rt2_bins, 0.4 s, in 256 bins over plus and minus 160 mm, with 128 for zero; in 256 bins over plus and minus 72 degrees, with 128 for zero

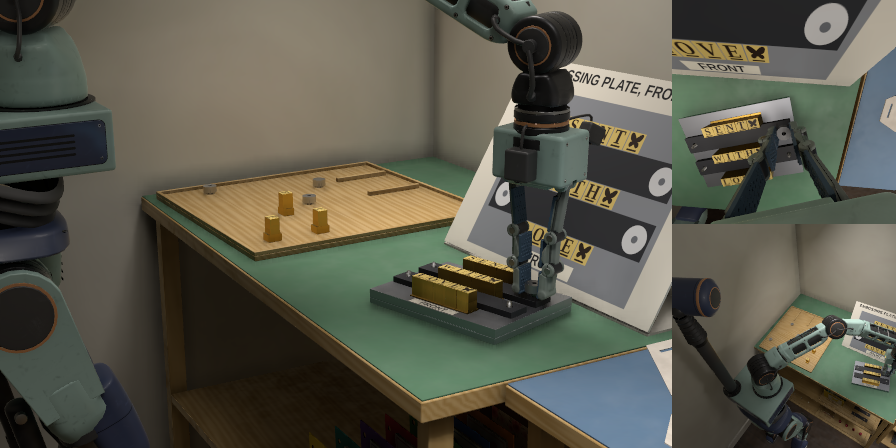R 499 -458 54, 0 1 -100, 35 -94 -1, 21. Base. Camera -292 -1476 498, 44 85 -28, 89 -46 -2

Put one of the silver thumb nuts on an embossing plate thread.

0 128 128 132 127 127 42 255 128 128 128
